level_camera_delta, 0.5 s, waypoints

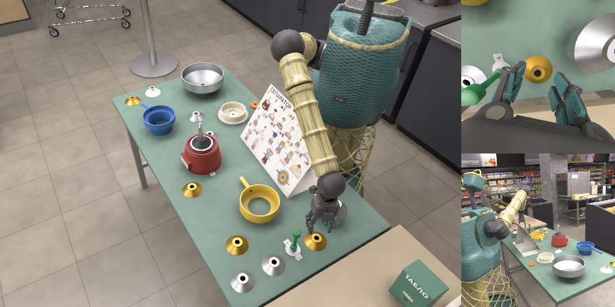R 320 1098 728, 1 100 1, 99 -1 10, 54. Base. Camera 1192, 0 71 70, 100 0 0

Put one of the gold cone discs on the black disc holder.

R508522490499499500500 B500500500
